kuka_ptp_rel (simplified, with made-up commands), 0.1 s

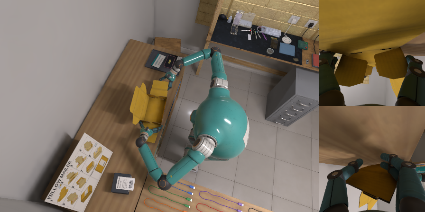R joints 37 90 -22 121 107 -38 -124, 473 -225 70, 35 65 -68, -89 46 -1, 40, tips 0 -29 145, 12 28 147, -12 28 147. L joints 49 61 -29 108 111 -57 -149, 456 99 36, 0 -85 -52, 100 0 0, 126, tips 0 85 138, 12 -84 140, -12 -87 138. Torso joints 403. Base. Camera 244 689 1510, 12 -45 -88, -94 -33 4

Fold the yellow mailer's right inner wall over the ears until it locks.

R: GRIP(40.5)
L: SET_middle({middle_x 0.0, middle_y -0.9, middle_z -0.9})
